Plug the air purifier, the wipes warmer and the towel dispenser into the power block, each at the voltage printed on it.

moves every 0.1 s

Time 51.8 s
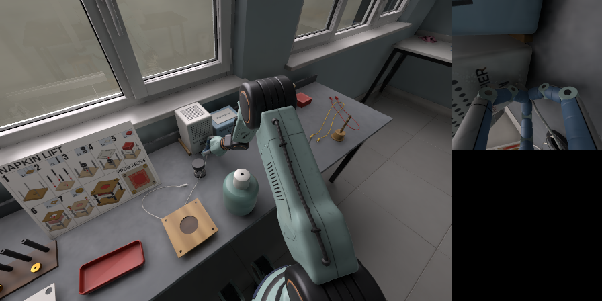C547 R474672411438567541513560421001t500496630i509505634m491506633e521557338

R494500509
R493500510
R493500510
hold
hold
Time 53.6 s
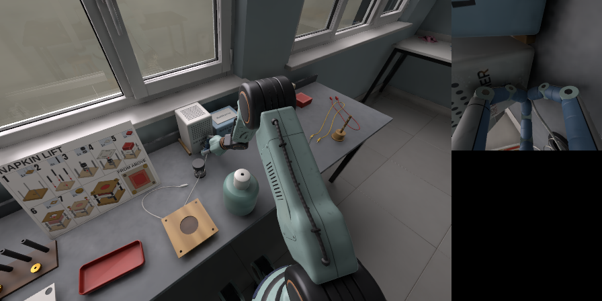C547 R474672411438567541512560421005t500490630i510505632m490505632e521557338

R500500500t500491503i507505501m493505501
Ri503502500m497502500
Ri501501500
hold
Rt500497501
R500499500
R501499499t500496501
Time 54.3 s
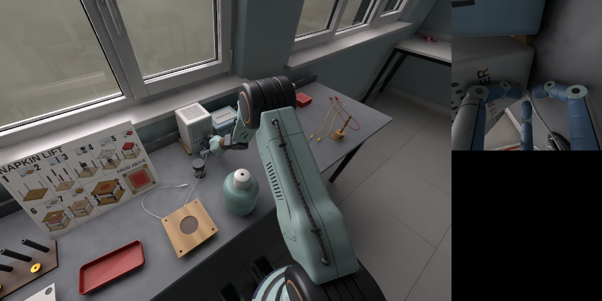C547 R474672411438567541512560421019t500483632i516509632m484509632e521557338

R501498499
R501498498t500497501
R501499498
Rt500500501
Rt500502499
Rt500502499
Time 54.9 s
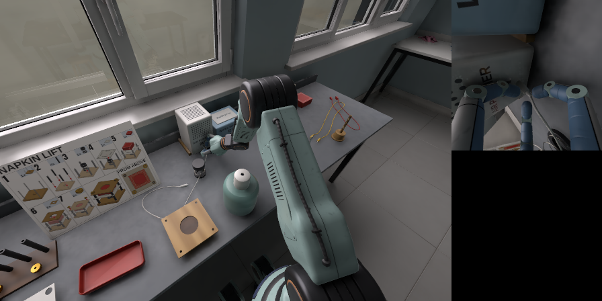C547 R474671410438567541512560421021t500481633i516509632m484509632e521556337

hold
R501499499t500501500
R506493496
R512487493
R514481490499503501500
